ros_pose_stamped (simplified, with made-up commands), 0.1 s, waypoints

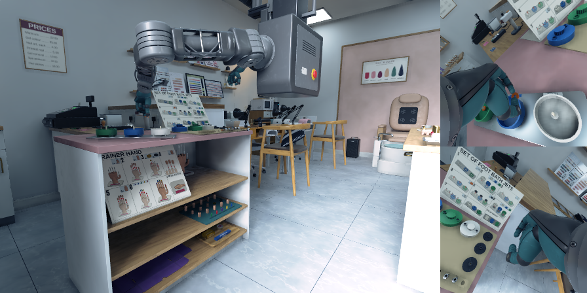R 544 -332 1102, 1 0 -100, 100 -1 1, 11, tips 17 29 107, 17 65 108, 7 44 74, -10 40 66. L 557 352 896, 0 1 -100, -96 27 0, 6, tips 17 -29 107, 19 -56 109, 7 -44 64, -10 -42 57. Base. Camera -438 948 916, 65 -75 -15, -76 -65 0
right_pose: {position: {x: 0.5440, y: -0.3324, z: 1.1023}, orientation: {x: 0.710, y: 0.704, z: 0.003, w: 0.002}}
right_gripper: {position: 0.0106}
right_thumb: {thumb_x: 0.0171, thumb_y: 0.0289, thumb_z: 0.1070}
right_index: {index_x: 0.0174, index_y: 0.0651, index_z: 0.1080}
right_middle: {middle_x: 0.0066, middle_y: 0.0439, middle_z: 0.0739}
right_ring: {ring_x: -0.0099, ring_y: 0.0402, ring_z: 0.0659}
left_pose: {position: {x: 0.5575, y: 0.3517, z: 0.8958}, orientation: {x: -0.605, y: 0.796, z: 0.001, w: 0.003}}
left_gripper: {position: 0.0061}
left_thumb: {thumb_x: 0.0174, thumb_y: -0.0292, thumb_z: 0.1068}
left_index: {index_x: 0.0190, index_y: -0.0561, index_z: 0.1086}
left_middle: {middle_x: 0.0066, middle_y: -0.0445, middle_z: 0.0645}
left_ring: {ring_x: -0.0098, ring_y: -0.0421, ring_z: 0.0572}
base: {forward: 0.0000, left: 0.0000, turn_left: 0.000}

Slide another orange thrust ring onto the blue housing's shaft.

right_pose: {position: {x: 0.5440, y: -0.3316, z: 1.1014}, orientation: {x: 0.710, y: 0.704, z: 0.002, w: 0.002}}
right_gripper: {position: 0.0116}
right_thumb: {thumb_x: 0.0172, thumb_y: 0.0283, thumb_z: 0.1068}
right_index: {index_x: 0.0179, index_y: 0.0649, index_z: 0.1082}
right_middle: {middle_x: 0.0065, middle_y: 0.0435, middle_z: 0.0735}
right_ring: {ring_x: -0.0099, ring_y: 0.0406, ring_z: 0.0644}
left_pose: {position: {x: 0.5704, y: 0.3963, z: 0.8846}, orientation: {x: -0.609, y: 0.794, z: 0.002, w: 0.004}}
left_gripper: {position: 0.0000}
left_thumb: {thumb_x: 0.0173, thumb_y: -0.0300, thumb_z: 0.1055}
left_index: {index_x: 0.0198, index_y: -0.0515, index_z: 0.1060}
left_middle: {middle_x: 0.0065, middle_y: -0.0445, middle_z: 0.0644}
left_ring: {ring_x: -0.0098, ring_y: -0.0411, ring_z: 0.0578}
base: {forward: 0.0004, left: 0.0000, turn_left: 0.000}
